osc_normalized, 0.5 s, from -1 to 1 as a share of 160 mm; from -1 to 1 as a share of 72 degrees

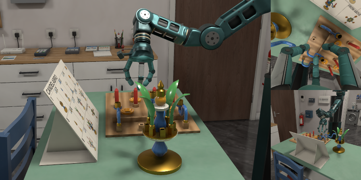R 533 -307 212, 5 -9 -100, -60 -80 4, 43, tips 0 -30 152, 26 15 152, -26 15 152. Base. Camera 1269 541 571, -61 -72 -32, -76 65 -1

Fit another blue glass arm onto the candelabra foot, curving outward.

[-0.001, -0.036, -0.020, -0.010, -0.003, 0.046, 0.41, 0.000, 0.000, 0.000, 0.000, 0.000, 0.000, 0.000, 0.000, 0.000, 0.000, 0.000, 0.000]
